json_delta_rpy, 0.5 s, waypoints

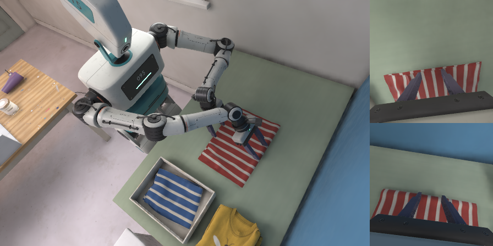R 669 74 45, 53 -1 -85, -1 -100 0, 66. L 447 79 35, 17 0 -98, 1 100 0, 65. Base. Camera 770 -321 1004, -43 30 -85, 80 57 -20

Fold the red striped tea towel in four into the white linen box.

{"right": {"position": {"x": 0.7, "y": 0.6, "z": -24.9}, "rotation": {"roll": 0.0, "pitch": -0.1, "yaw": 0.0}}, "left": {"position": {"x": 1.8, "y": 1.0, "z": -19.1}}, "base": {"forward": -0.2, "left": -0.1, "turn_left": 0.0}}
